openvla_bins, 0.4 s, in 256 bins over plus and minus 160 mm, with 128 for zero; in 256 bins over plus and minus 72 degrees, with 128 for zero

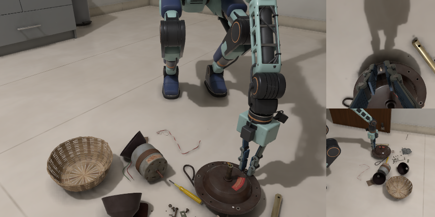R 264 181 790, 0 85 53, 58 43 -69, 20. Camera 636, 0 -85 -53

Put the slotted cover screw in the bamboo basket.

128 128 128 128 128 128 0
